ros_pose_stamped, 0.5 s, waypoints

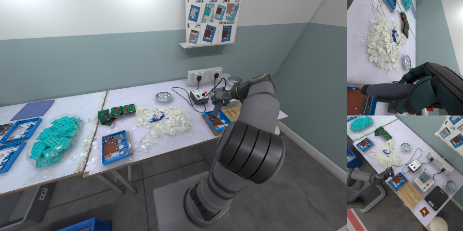R 399 -231 190, 36 -28 -89, 64 77 2, 31, tips 13 14 105, 20 58 105, 6 59 106. Base. Head -17 45. Camera 17 134 573, 68 -21 -71, -29 -96 0
pose: {position: {x: 0.3995, y: -0.2307, z: 0.1896}, orientation: {x: 0.335, y: 0.913, z: -0.072, w: 0.223}}
gripper: {position: 0.0315}
thumb: {thumb_x: 0.0127, thumb_y: 0.0143, thumb_z: 0.1048}
index: {index_x: 0.0201, index_y: 0.0583, index_z: 0.1054}
middle: {middle_x: 0.0058, middle_y: 0.0585, middle_z: 0.1057}
base: {forward: 0.0000, left: 0.0000, turn_left: 0.000}
head: {pan: -0.298, tilt: 0.787}

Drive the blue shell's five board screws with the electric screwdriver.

pose: {position: {x: 0.3993, y: -0.2305, z: 0.1905}, orientation: {x: 0.335, y: 0.913, z: -0.072, w: 0.224}}
gripper: {position: 0.0164}
thumb: {thumb_x: 0.0135, thumb_y: 0.0300, thumb_z: 0.1019}
index: {index_x: 0.0186, index_y: 0.0492, index_z: 0.1033}
middle: {middle_x: 0.0055, middle_y: 0.0509, middle_z: 0.1028}
